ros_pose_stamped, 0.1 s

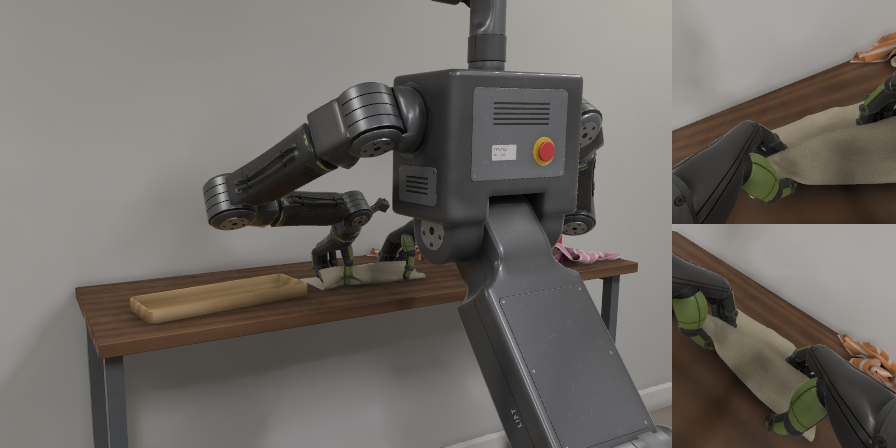R 434 -85 22, -4 24 -97, 99 17 0, 67, tips 15 6 124, 21 89 126, 3 87 125, -13 88 121, -27 90 109. L 451 56 19, 11 -22 -97, -97 -22 -6, 22, tips 13 -24 124, 21 -60 125, 4 -62 126, -13 -65 122, -28 -57 109. Base. Camera -835 729 376, 88 -45 -16, -46 -89 0
right_pose: {position: {x: 0.4344, y: -0.0855, z: 0.0217}, orientation: {x: -0.640, y: -0.758, z: -0.078, w: 0.096}}
right_gripper: {position: 0.0666}
right_thumb: {thumb_x: 0.0149, thumb_y: 0.0063, thumb_z: 0.1240}
right_index: {index_x: 0.0211, index_y: 0.0886, index_z: 0.1256}
right_middle: {middle_x: 0.0035, middle_y: 0.0871, middle_z: 0.1247}
right_ring: {ring_x: -0.0127, ring_y: 0.0878, ring_z: 0.1214}
right_little: {little_x: -0.0273, little_y: 0.0897, little_z: 0.1090}
left_pose: {position: {x: 0.4508, y: 0.0558, z: 0.0189}, orientation: {x: 0.774, y: -0.621, z: 0.112, w: 0.052}}
left_gripper: {position: 0.0218}
left_thumb: {thumb_x: 0.0133, thumb_y: -0.0239, thumb_z: 0.1245}
left_index: {index_x: 0.0211, index_y: -0.0595, index_z: 0.1253}
left_middle: {middle_x: 0.0043, middle_y: -0.0618, middle_z: 0.1257}
left_ring: {ring_x: -0.0131, ring_y: -0.0650, ring_z: 0.1223}
left_little: {little_x: -0.0275, little_y: -0.0569, little_z: 0.1093}
base: {forward: 0.0000, left: 0.0000, turn_left: 0.000}

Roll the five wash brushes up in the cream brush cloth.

right_pose: {position: {x: 0.4326, y: -0.0853, z: 0.0196}, orientation: {x: -0.642, y: -0.757, z: -0.088, w: 0.086}}
right_gripper: {position: 0.0653}
right_thumb: {thumb_x: 0.0150, thumb_y: 0.0058, thumb_z: 0.1238}
right_index: {index_x: 0.0217, index_y: 0.0869, index_z: 0.1261}
right_middle: {middle_x: 0.0037, middle_y: 0.0860, middle_z: 0.1257}
right_ring: {ring_x: -0.0128, ring_y: 0.0880, ring_z: 0.1214}
right_little: {little_x: -0.0274, little_y: 0.0894, little_z: 0.1088}
left_pose: {position: {x: 0.4514, y: 0.0559, z: 0.0176}, orientation: {x: 0.775, y: -0.619, z: 0.113, w: 0.052}}
left_gripper: {position: 0.0068}
left_thumb: {thumb_x: 0.0149, thumb_y: -0.0291, thumb_z: 0.1239}
left_index: {index_x: 0.0210, index_y: -0.0593, index_z: 0.1252}
left_middle: {middle_x: 0.0043, middle_y: -0.0602, middle_z: 0.1251}
left_ring: {ring_x: -0.0129, ring_y: -0.0625, ring_z: 0.1217}
left_little: {little_x: -0.0274, little_y: -0.0569, little_z: 0.1093}
